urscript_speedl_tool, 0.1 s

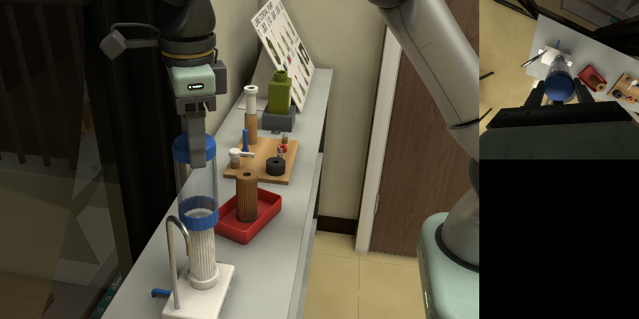R -65 294 553, 0 100 0, -23 0 97, 57. Camera 559, -1 49 87, 100 1 0

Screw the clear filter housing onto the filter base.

speedl(in_tool([-0.005, -0.001, 0.145, 0.01, 0.00, -0.42]), a=5)
rq_move(146)
